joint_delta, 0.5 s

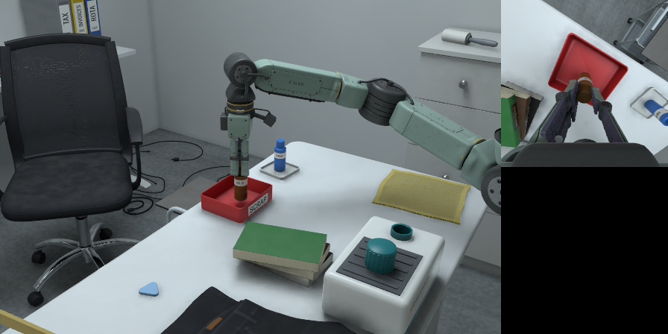R joints 20 104 -81 65 -81 104 -161, 828 147 117, 0 0 -100, 48 -88 0, 22. Torso joints 504. Base. Camera 158 1101 694, 50 -74 -45, -83 -56 1

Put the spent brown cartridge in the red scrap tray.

R509485494518493484506495 B500500500
